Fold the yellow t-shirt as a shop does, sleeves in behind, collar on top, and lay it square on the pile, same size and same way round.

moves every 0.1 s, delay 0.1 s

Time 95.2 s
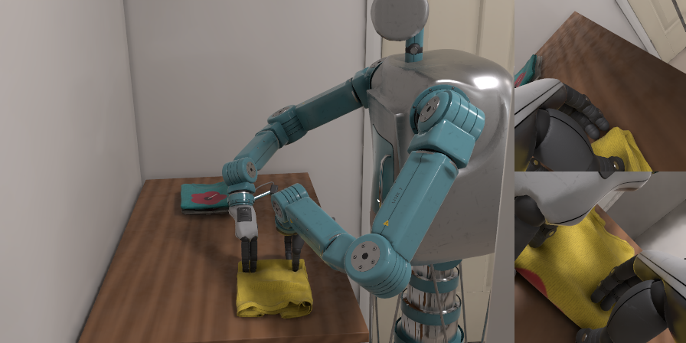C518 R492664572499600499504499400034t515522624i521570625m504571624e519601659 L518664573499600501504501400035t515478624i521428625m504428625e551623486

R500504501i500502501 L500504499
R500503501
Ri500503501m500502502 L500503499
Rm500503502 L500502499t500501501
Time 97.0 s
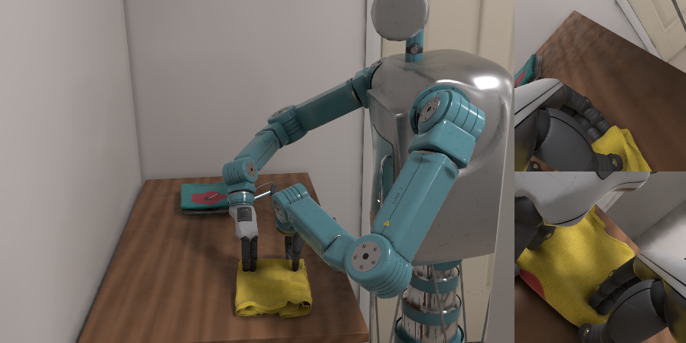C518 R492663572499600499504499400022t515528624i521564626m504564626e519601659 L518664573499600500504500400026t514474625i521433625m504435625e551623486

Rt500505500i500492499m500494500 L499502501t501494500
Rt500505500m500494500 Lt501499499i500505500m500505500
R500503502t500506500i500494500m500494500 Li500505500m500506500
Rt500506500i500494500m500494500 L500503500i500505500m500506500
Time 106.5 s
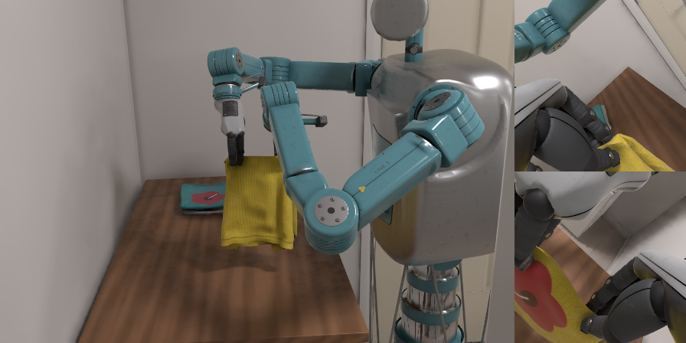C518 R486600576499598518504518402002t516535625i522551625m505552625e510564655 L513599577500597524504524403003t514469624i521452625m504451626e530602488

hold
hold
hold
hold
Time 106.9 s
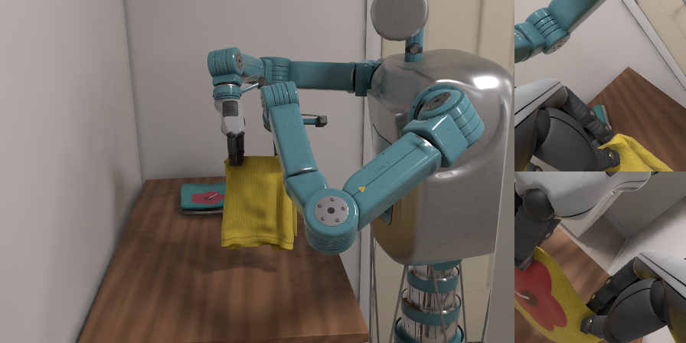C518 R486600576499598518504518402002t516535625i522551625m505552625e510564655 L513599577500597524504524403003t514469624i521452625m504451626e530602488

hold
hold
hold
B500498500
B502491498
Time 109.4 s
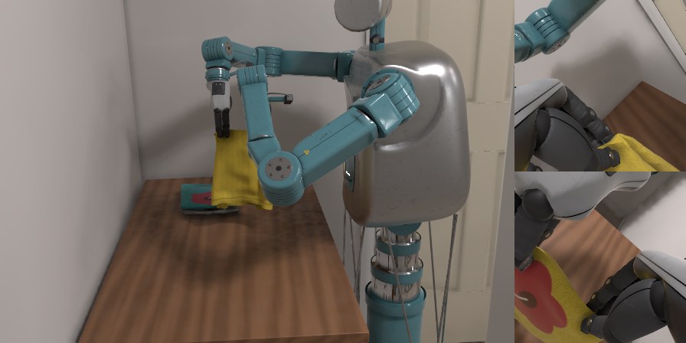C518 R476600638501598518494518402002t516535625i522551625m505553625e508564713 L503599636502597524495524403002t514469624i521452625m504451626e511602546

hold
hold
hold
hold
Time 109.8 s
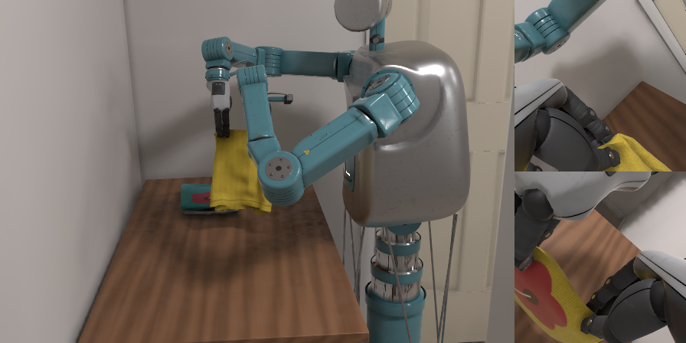C518 R476600638501598518494518402002t516535625i522551625m505553625e508564714 L503599636502597524495524403002t514469624i521452625m504451626e511602546

hold
hold
hold
hold
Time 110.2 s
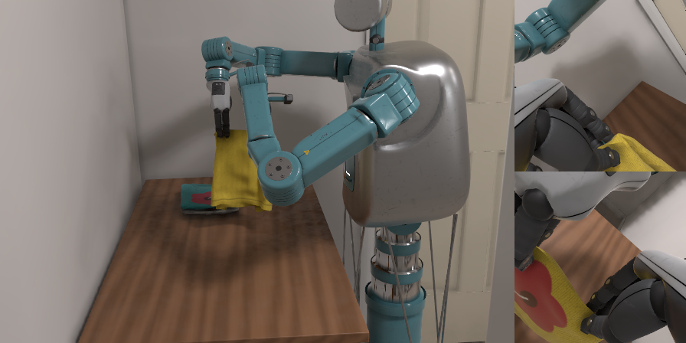C518 R476600638501598518494518402002t516535625i522551625m505553625e508564714 L503599636502597524495524403002t514469624i521452625m504451626e511602546

hold
hold
hold
hold
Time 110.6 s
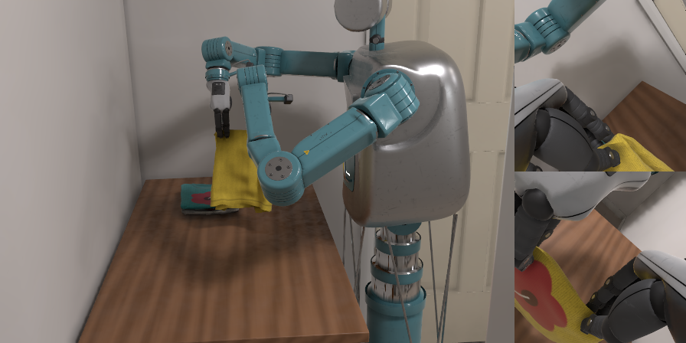C518 R476600638501598518494518402002t516535625i522551625m505553625e508564714 L503599636502597524495524403002t514469624i521452625m504451626e511602546

hold
R496500505502500500500 L496500506502500500500
R491499511504499501500 L491499512504499500500
R487499516505498501500 L488499517505499500500
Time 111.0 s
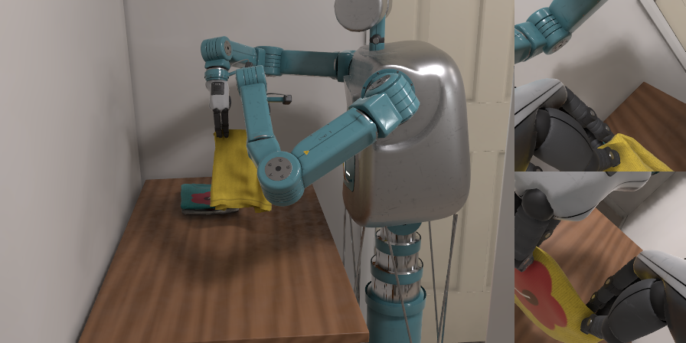C518 R475600640501598520495520402002t516535625i522551625m505552625e508564713 L502599638502597526495526404002t514469624i521452625m504451626e511602547

R486499518505498501500 L486500519505499500500
R485499520506499501500 L485500521506499500500
R484499522507499502500 L484500523507498501500
R483499524508498502500 L483500526508498501500
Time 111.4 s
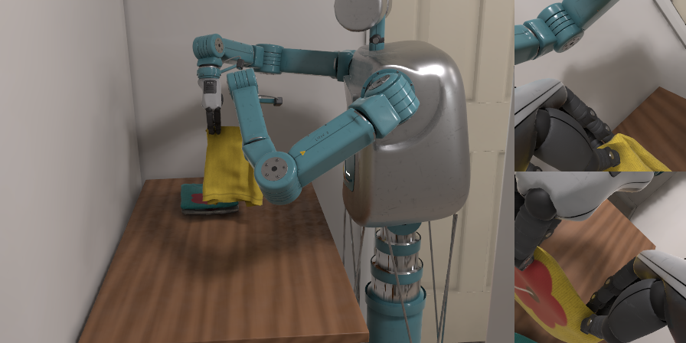C518 R468599650499596529497529404002t516535625i522551625m505552625e508562714 L495599648502594535497535406002t514469624i521452625m504451626e509604554

R483499526508498502500 L483499528509498500500
R484500527508498502500 L484499530509498500500
R484500529508498502500 L485500531509498501500
R485500530508497502500 L486501532509498501500e497499517
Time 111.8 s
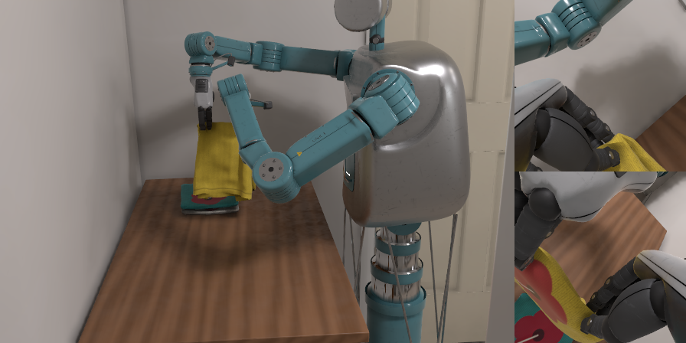C518 R461599662495592540499540408002t516535625i522551625m505552625e508560714 L488599662501589546499546411002t514469624i521452625m504451626e509607564

R486500530508497502500 L486501532508498501500e496496516
R487501529508497502500 L486500531508498501500e498500520
R487501529507497502500 L487500531508498500500
R487501528507498503500 L487501530508498500500
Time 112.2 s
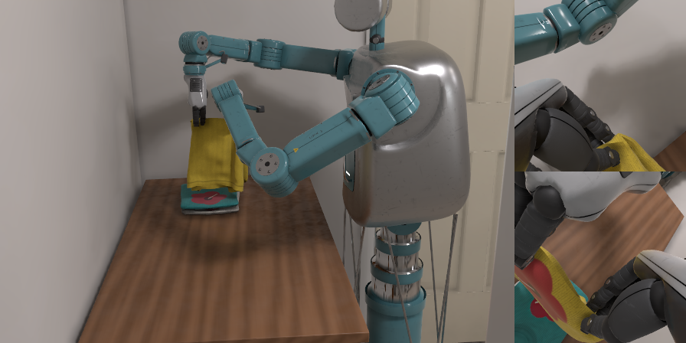C518 R456599674492587549502549413001t516535625i522551625m505552625e509559715 L483599674500583555501555417002t514469624i521452625m504451626e508606570

R489501526507498503500e502495505 L488501528507498501500
R490501524506498502500e502495504 L490501525506498501500
R491500522505498501500 L491501522506498501500
R492500519504498501500 L492501519506499501500
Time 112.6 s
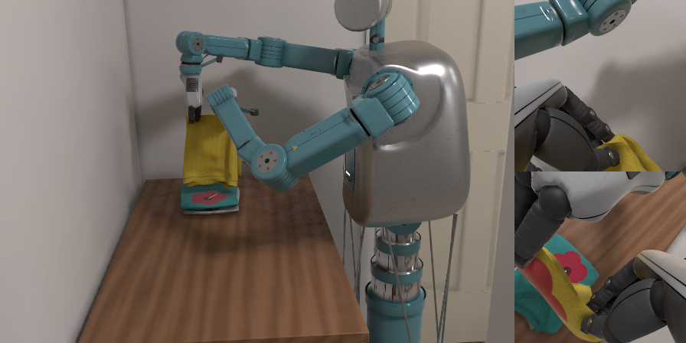C518 R451599685488582556502557418001t516535625i522551625m505552625e510557717 L478599686498578563502563422002t514469624i521452625m504451626e509607580

R494501515504498501500 L493501516504499500500e499498511
R496501508503499501500 L496500510502499500500e498496505
R499500502
hold
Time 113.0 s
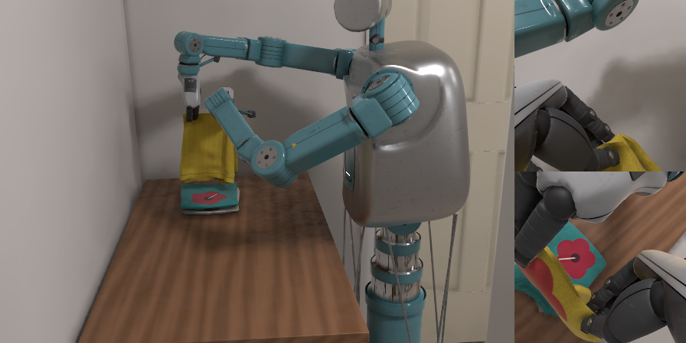C518 R449599691486579559504560420001t516535625i522551625m505552625e510557718 L475599692497575566503567425002t514469624i521452625m504451626e509606585

hold
hold
hold
hold
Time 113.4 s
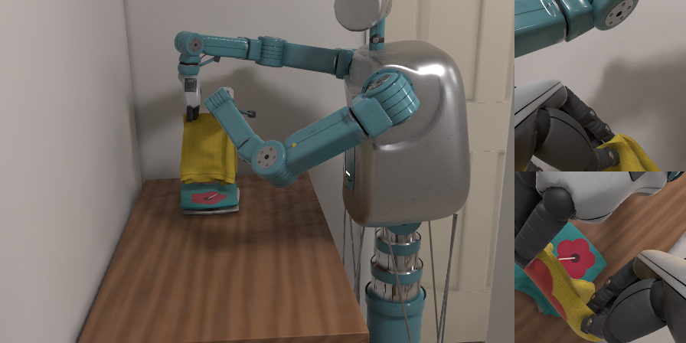C518 R449599691485579559504560420001t516535625i522551625m505552625e510557718 L475599692497575567503567425002t514469624i521452625m504451626e509606585

R500500499
hold
hold
hold
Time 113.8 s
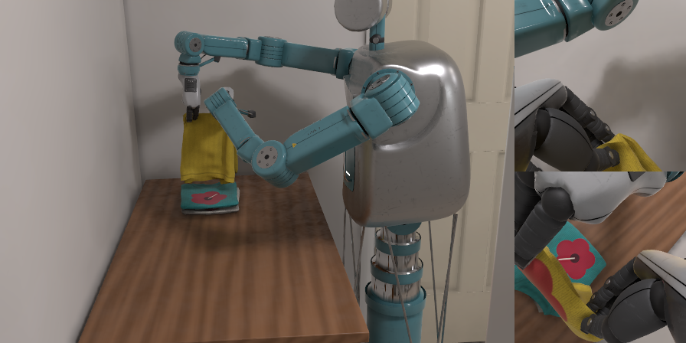C518 R449599691485579559504560420001t516535625i522551625m505552625e510557718 L476599692497575567503567425002t514469624i521452625m504451626e509606585

hold
hold
R500500501 L500500501
R499500505 L499500505
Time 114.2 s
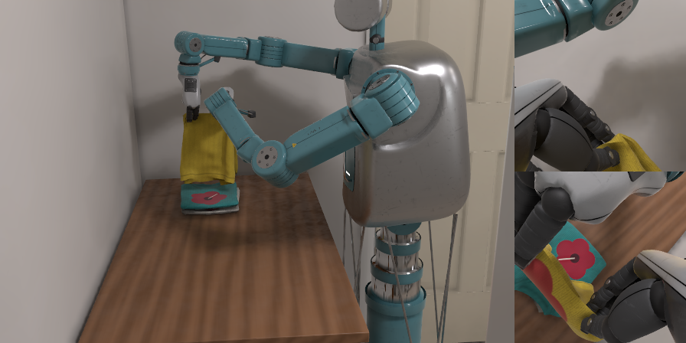C518 R449599691485579559504560420001t516535625i522551625m505552625e510557718 L476599692497575567503567425002t514469624i521452625m504451626e509606585

R498500510501500500500 L499500510501499501500e497494504
R498500515 L498500515501498502500e495490504
R497500517502500500500 L497500517501498502500e494488507
R497501519502500501500 L498500519501498502500e495487509
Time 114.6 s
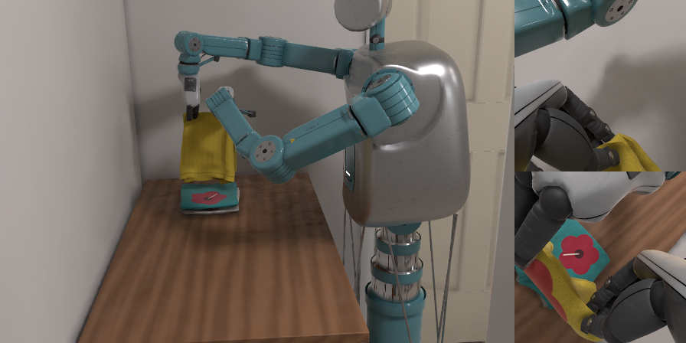C518 R448599695486579560504561421001t516535625i522551625m505552625e511557720 L475599697495574567503567426002t514469624i521452625m504451626e508604587

R497501521502500501500 L498499520500498502500e495486511
R497501523502500500500 L498499522500498503500e496485514
R496502523503500500500 L497500523501497503500e497485516
R496502523503500500500 L497501523501497503500e499485517
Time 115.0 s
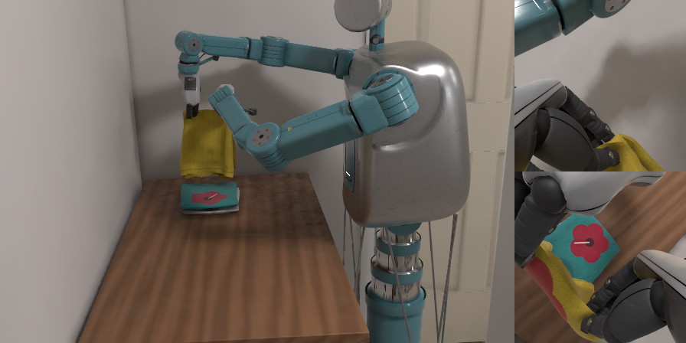C518 R447600705485577563503564423001t516535625i522551625m505552625e512557723 L474599706490573567503568426002t514469624i521452625m504451626e506598592

R497503524503500500500 L498502524501497503500e501486519
R497505526503500501500 L498503526501497503500e503488522
R497508525503500501500 L498506526501497503500e506491524
R498510520503500500500 L498509521501497503500e506494520
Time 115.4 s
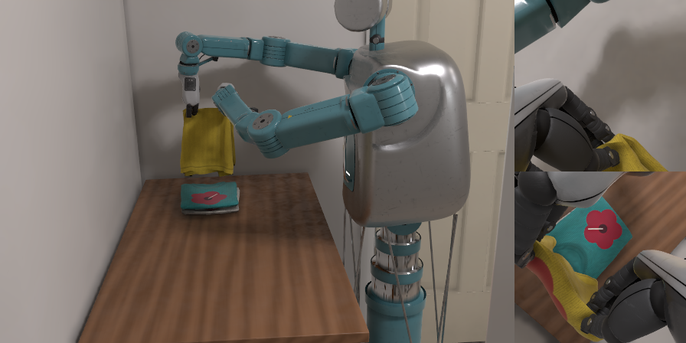C518 R446602716485574566503567426001t516535625i522551625m505552625e513558726 L473601717484572568503569428002t514469624i521452625m504451626e507592600

R499511514503500500500 L499510514501497503500e505497514
R499513509503500500500 L499513508e505501510
R499515505 L499515505e505503508
R500516503501500500500 L500515503e505505505
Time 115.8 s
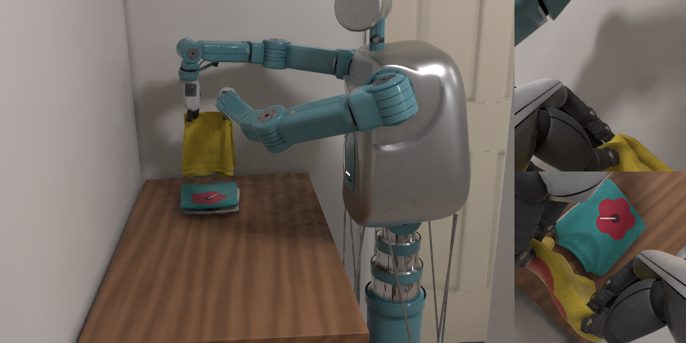C518 R445607721485571569503570428001t516535625i522551625m505552625e514560728 L472606723480571568503570428002t514469624i521452625m504451626e509590607

R500514502 L500514501e503505503
R500509500501500500500 L500509501
hold
hold
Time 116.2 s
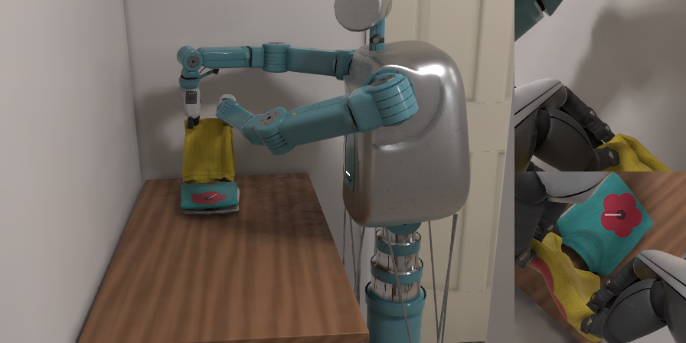C518 R445612722485570570503571429001t516535625i522551625m505552625e514563729 L472610723480571568503570428002t514468624i521452625m504451626e511592609

hold
hold
hold
hold
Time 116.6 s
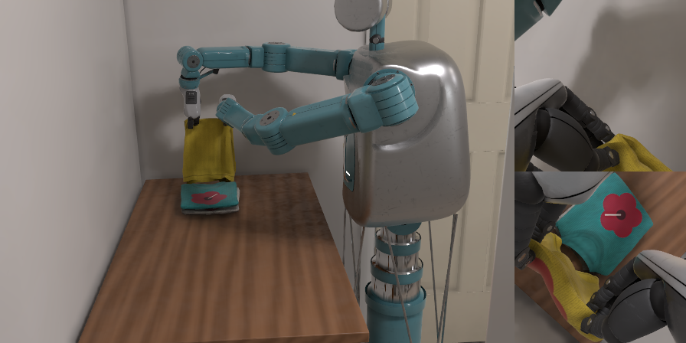C518 R445612722485570570503571429001t516535625i522551625m505552625e514563729 L472610723480571568503570428002t514468624i521452625m504451626e511592609

hold
hold
hold
hold
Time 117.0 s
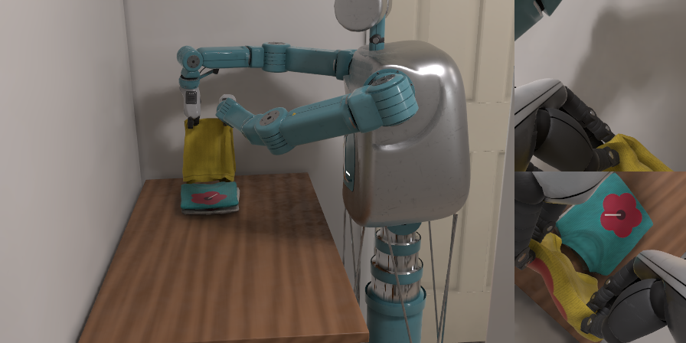C518 R445612722485570570503571429001t516535625i522551625m505552625e514563729 L472610723480571568503570428002t514469624i521452625m504451626e511592609

hold
hold
hold
hold
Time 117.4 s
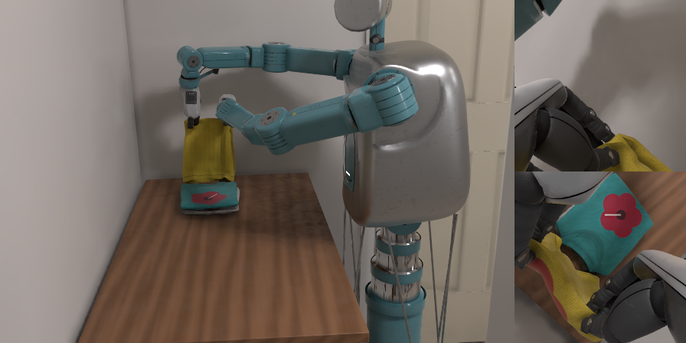C518 R445612722485570570503571429001t516535625i522551625m505552625e514563729 L472610723480571568503570428002t514469624i521452625m504451626e511592609

hold
hold
hold
hold
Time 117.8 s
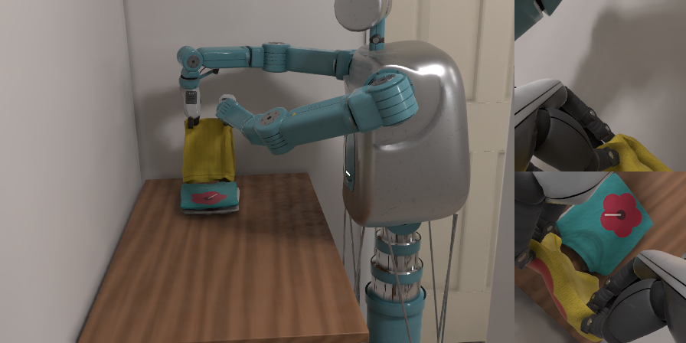C518 R445612722485570570503571429001t516535625i522551625m505552625e514563729 L472610723480571568503570428002t514469624i521452625m504451626e511592609

L501500499
R500504496 L501503495500501500500
R500507492 L500506491
R500508488 L500508487500501499500e493502485
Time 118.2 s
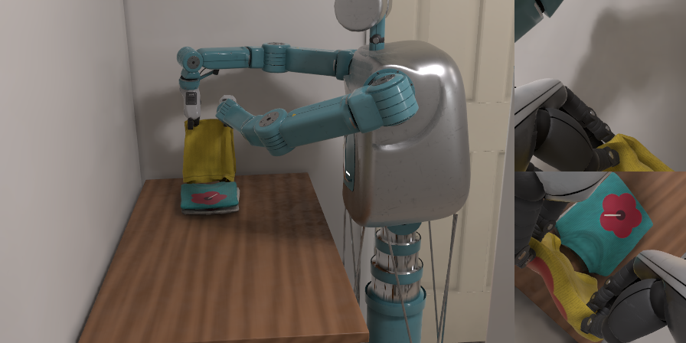C518 R445613721485570570503571429001t516535625i522551625m505552625e514563729 L472611722481571568503570428002t514469624i521452625m504451626e511593608

R501507485500501500500 L501507484500501499500e490499480
R501505481 L502505481500502499500e490499477
R501504478500501499500 L502504478500502499500
R501505477 L501505476500502498500
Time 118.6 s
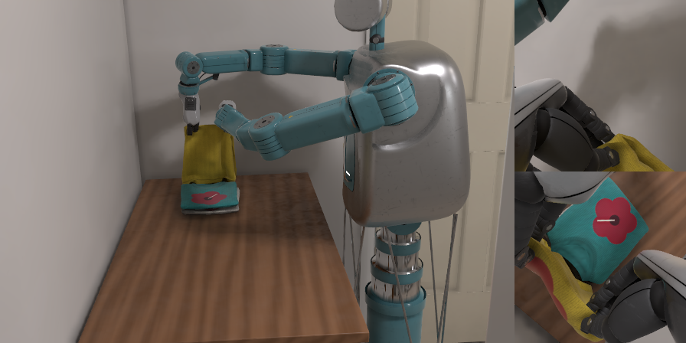C518 R445615714486570570502571429001t516535625i522551625m505552625e513564726 L473614715483571568502569428002t514469624i521452625m504451626e507593600

R501506477500501500500 L501507476500503498500
R501508478 L501509477500503498500
R501510478500501500500 L501510478500503498500e499510479
R501511479499501500500 L501511479
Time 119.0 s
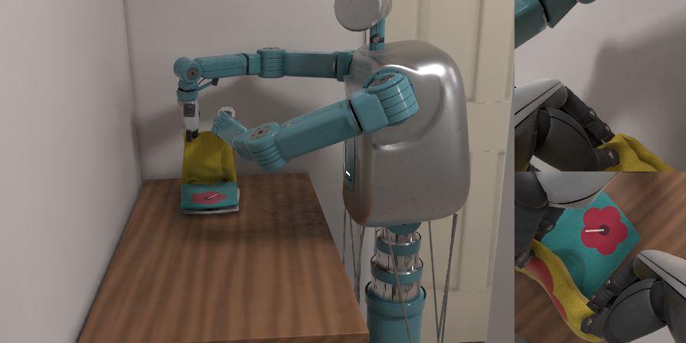C518 R446618704487570570502571429001t516535625i522551625m505552625e510566721 L473617705487572569502569428002t514469624i521452625m504451626e505597590

R501511481499501499500 L501512481500502499500
R501511484499501499500e497502489 L501512483500502498500
R501511486 L501512485
R500510488499501500500 L500511488500501499500
